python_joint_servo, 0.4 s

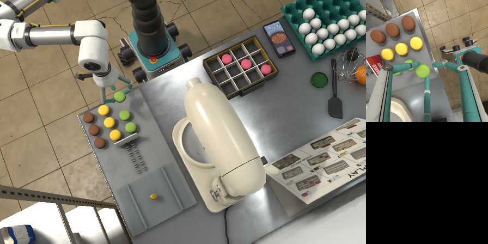R joints 128 72 -107 132 106 -94 -69, 447 -309 83, 1 0 -100, -62 79 0, 41, tips 0 -28 199, 20 12 198, -25 16 199. Torso joints 284. Base. Camera 966 -276 1189, -26 11 -96, 48 87 -3
arm.servo_j([2.236, 1.251, -1.875, 2.306, 1.852, -1.637, -1.200])
arm.gripper.move(0.041)
arm.move_thumb(0.000, -0.028, 0.199)
arm.move_index(0.020, 0.012, 0.198)
arm.move_middle(-0.025, 0.016, 0.199)
torso.move(0.284)
base.move(0.000, 0.000, 0.000)

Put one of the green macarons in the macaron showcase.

arm.servo_j([2.223, 0.972, -1.834, 2.221, 1.937, -1.560, -1.001])
arm.gripper.move(0.026)
arm.move_thumb(0.000, -0.024, 0.198)
arm.move_middle(-0.022, 0.011, 0.198)
